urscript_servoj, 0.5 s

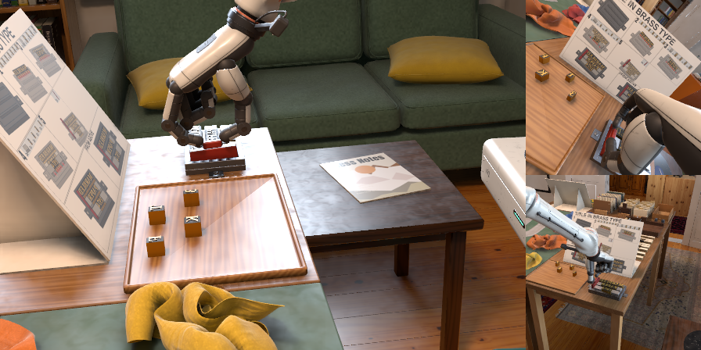R joints 18 16 115 33 26 -65, 627 -106 46, -5 -1 -100, 99 13 -5, 13, tips 24 41 155, 25 88 157, 9 64 89, -14 61 80, -31 60 72. Torso joints 430. Camera 503 997 474, 4 -91 -40, -100 -2 -5
servoj([0.3076, 0.2742, 2.0043, 0.5672, 0.4484, -1.1320])
rq_move(231)
set_thumb([0.024, 0.041, 0.155])
set_index([0.025, 0.088, 0.157])
set_middle([0.009, 0.064, 0.089])
set_ring([-0.014, 0.061, 0.080])
set_little([-0.031, 0.060, 0.072])
set_torso([0.430])

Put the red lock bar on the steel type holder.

servoj([0.3195, 0.2655, 2.0550, 0.7802, 0.3965, -1.3246])
rq_move(237)
set_thumb([0.024, 0.042, 0.155])
set_middle([0.009, 0.063, 0.090])
set_ring([-0.014, 0.062, 0.079])
